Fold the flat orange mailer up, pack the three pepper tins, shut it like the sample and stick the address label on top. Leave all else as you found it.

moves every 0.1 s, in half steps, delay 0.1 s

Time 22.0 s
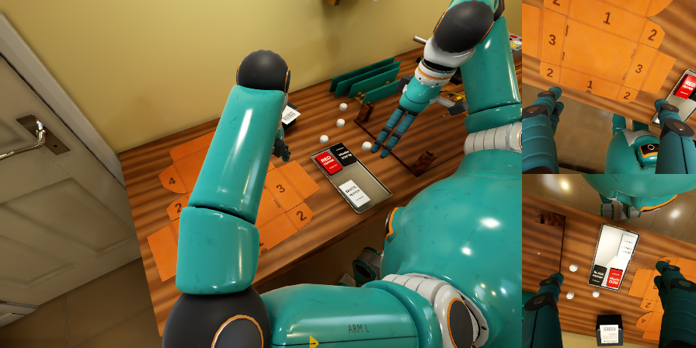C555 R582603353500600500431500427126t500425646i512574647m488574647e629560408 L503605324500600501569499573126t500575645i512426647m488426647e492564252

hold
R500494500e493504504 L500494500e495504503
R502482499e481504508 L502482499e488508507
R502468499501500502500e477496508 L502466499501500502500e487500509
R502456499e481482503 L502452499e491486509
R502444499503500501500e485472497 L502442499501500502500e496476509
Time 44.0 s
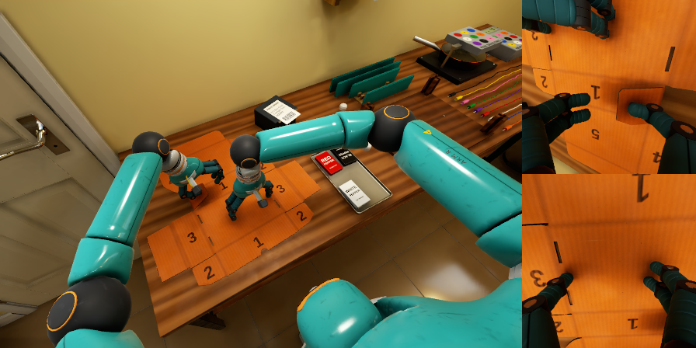C555 R493655332499600501416500446104t500440645i512564646m488558646e567585338 L459641342530593519421536450047t500533631i512469631m488469631e439590256

Rt500504501i500494501m500501502 L466460412492500509500t500499499
Ri500494501 L469492388492500509500
Ri500493501 L475508380492502509500t500500499
Rt500503501i500497501m500500501 L491524380493502507500
Rt500505501i500497501m500497501 L512540384495500504500
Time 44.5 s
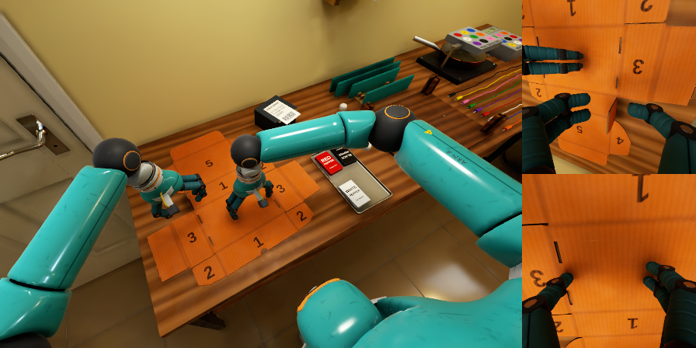C555 R493655332499600500416499446101t500440645i512559647m488557647e567585338 L452634316521597514418525449046t500532630i512469631m488469631e422588233

Rt500508501i500495501m500495501 L527552387496500502500e467514410
L536554392496500502500
Rt500507501i500496501m500496501 L534558406
Rt500506501i500497500m500497500 L525558435497502501500
Rt500505501i500498500m500498500 L513554465
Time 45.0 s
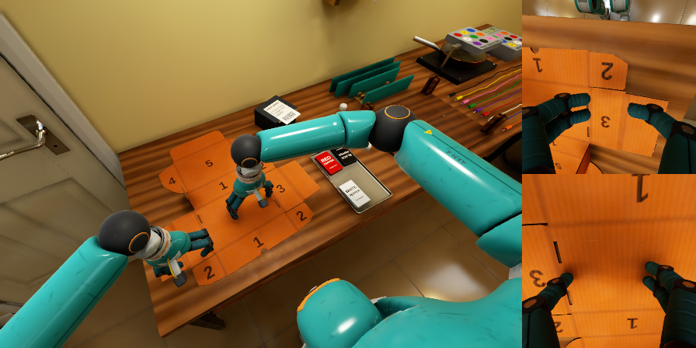C555 R493655332499600500416499446101t500439645i512558647m488557647e567585338 L459648287518598511417521448046t500532629i512469631m488469631e416593213

Rt500504500m500499500 L504550486
L501538498
Rm500500501 L500520504
Rt500503501
Ri500499501 L499506502
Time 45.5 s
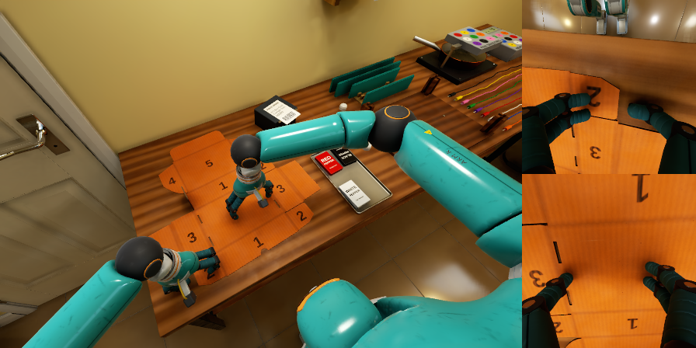C555 R493655332499600500416499446101t500440645i512559646m488557646e567585338 L460656284518598511417521448046t500532628i512469631m488469631e417596211

hold
Rt500502501 L502506504t500501502
L515506507
L522508510
L520508510
L513508509t500500502
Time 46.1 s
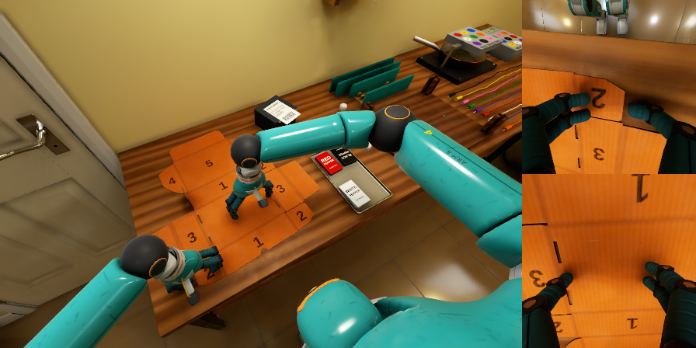C555 R493655332499600500416499446101t500439645i512558647m488557647e567585338 L463656285517598510417520448046t500532629i512469631m488469631e418597214

L509506508
L506500506t500500503
L504494505
Rm500501500 L504484505
L506468506t500497500
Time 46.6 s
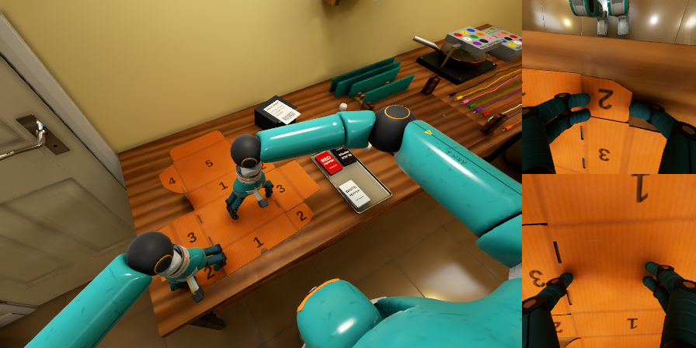C555 R493655332499600500416499446101t500439645i512558647m488557647e567585338 L464655286517598510417520448049t500535632i512469631m488469631e418597215

L511452512502500497500t500496499
L523444520503500495500t500495498
L537444528505500492500
L551454535509500487500t500493497
L560474540509500482500
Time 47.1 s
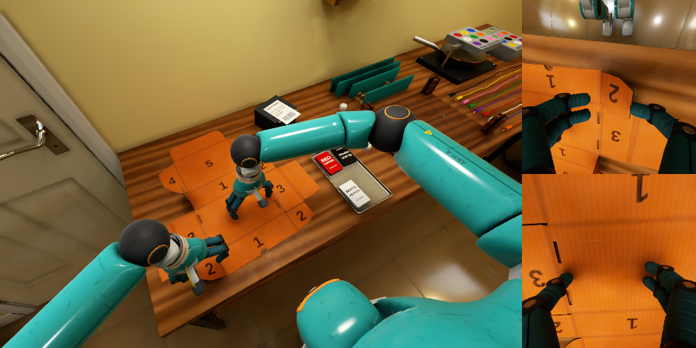C555 R493655332499600500416499446101t500439645i512558647m488557646e567585338 L470642289521597513418525448048t500534630i512469631m488469631e418593220

L560498540510500480500
L553516536508500484500
L543532530t500503503
L538534526t500503502
L529536521t500503502
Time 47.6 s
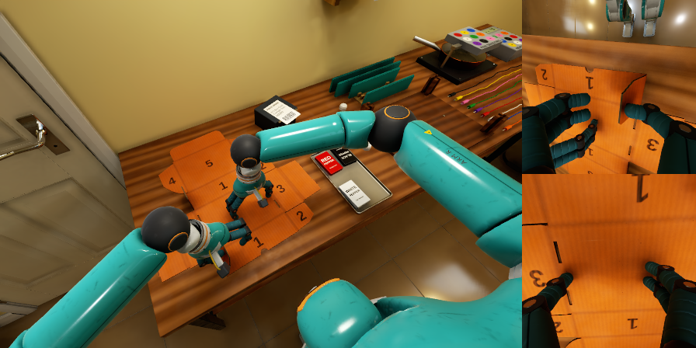C555 R493655332499600500416499446101t500439645i512558646m488557646e567585338 L484643298532593519421537450043t500529629i512469631m488469631e423600228

R503512502 L523538517
R503492502 L516538512t500502501
R504478500 L509530508t500502500
R500478500 L505514503t500502500
R501494498 Lt500502500
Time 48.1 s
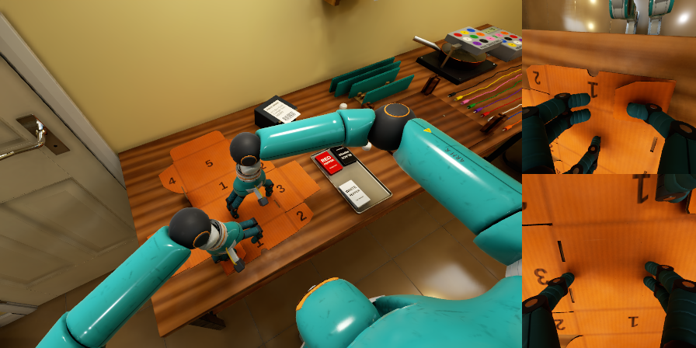C555 R493652332500600500416500446099t500441646i512558647m488558647e567583339 L488651302532593519422537450046t500532630i512469631m488469631e425604231

hold
hold
hold
hold
R500506500 L502504497t500500501
